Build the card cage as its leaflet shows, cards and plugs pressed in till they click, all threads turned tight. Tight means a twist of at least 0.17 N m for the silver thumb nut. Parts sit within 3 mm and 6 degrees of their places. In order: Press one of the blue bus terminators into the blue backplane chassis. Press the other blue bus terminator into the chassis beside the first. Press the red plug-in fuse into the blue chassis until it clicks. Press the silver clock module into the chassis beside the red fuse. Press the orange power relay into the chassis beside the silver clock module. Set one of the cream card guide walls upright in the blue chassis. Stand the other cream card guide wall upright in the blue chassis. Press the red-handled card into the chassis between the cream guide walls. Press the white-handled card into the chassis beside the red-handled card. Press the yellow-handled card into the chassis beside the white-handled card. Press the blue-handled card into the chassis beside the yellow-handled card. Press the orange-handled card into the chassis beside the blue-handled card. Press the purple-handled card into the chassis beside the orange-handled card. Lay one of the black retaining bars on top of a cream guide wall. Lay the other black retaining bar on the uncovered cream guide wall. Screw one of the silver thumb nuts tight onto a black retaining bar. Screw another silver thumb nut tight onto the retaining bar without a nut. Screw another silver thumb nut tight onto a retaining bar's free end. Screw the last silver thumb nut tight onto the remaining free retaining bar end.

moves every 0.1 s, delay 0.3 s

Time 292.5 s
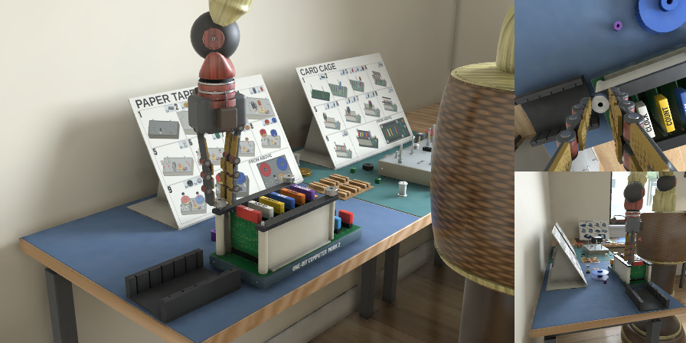C519 R482600514500600500596500528023e535439513

R502498500499558501500
R502498500499558501500
R502498500499558500500
R502498500500558500500
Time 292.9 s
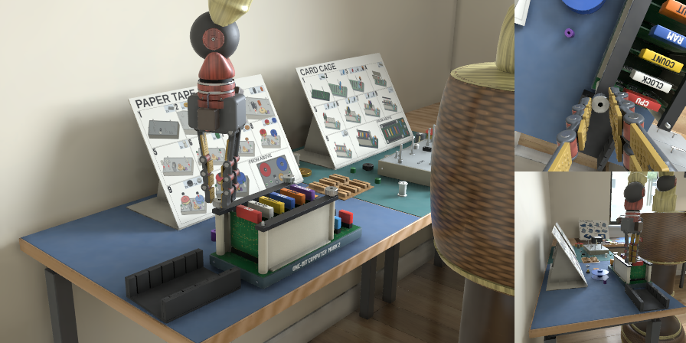C519 R482600514500600500585500448023e535439513

R502498500500558500500
R502498500499558500500
R502498500499558500500
R502498500499558500500
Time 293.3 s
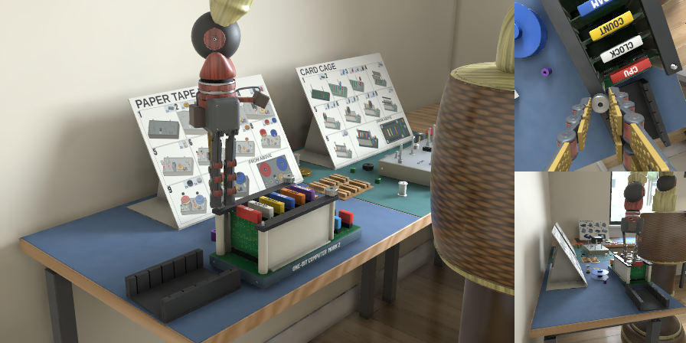C519 R482600514500600501519501402023e536439513

R502498500499558500500
R502498500499558500500
R502498500500558500500
R502498500500558500500
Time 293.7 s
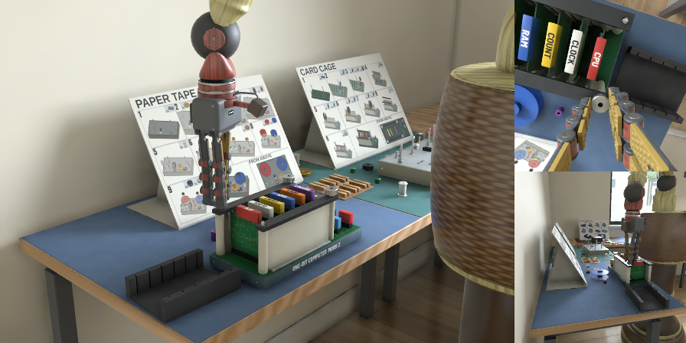C519 R482600514500600500449500414023e536439513

R502498500500558501500
R502498500500558501500
R501498500500558500500
R501498500499558500500
